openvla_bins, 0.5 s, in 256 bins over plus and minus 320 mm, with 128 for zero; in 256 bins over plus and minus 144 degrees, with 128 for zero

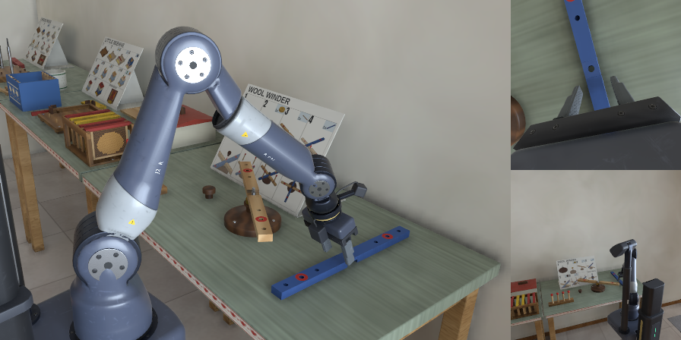R 182 181 1106, 29 75 59, 63 32 -71, 56. Base. Camera 625, 3 -92 -38

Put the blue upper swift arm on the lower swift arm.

128 135 132 128 128 128 115 128 128 128
